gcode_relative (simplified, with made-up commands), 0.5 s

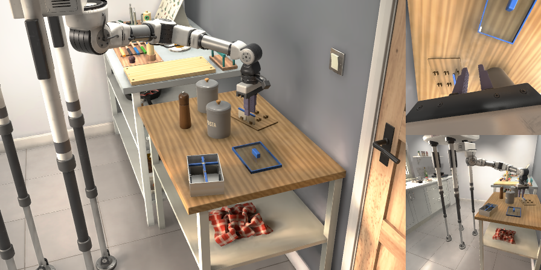R 778 47 106, 0 0 -100, -76 -65 0, 24. Base. Camera 416 -1481 864, 10 87 -48, 99 -14 -4

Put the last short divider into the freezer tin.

G91 G1 X2.6 Y102.3 Z-8.2 A0.3 B0.0 C-10.1 S23.8
